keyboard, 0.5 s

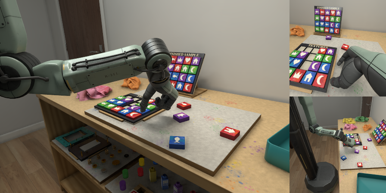R 11 273 662, -44 85 29, 77 19 61, 33, tips 19 21 149, 19 92 150, 8 52 90, -13 48 80. Base. Camera 348, -2 33 94, 100 5 0

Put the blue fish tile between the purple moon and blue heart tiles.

> d46 f1 s121 k17 e33 l14
